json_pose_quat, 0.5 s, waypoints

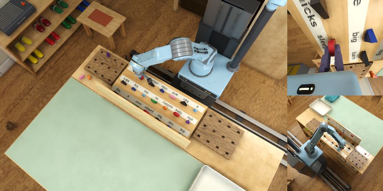R 380 -285 39, 0 0 -100, 100 1 0, 11. Base. Camera 863 173 1342, -27 -26 -93, -57 82 -6
{"arm": {"position": [0.380, -0.285, 0.039], "rotation": [0.003, -0.705, -0.710, 0.000], "gripper": 0.011}, "base": [0.000, 0.000, 0.000]}

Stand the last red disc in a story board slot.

{"arm": {"position": [0.380, -0.285, 0.033], "rotation": [0.002, -0.703, -0.712, 0.001], "gripper": 0.000}}
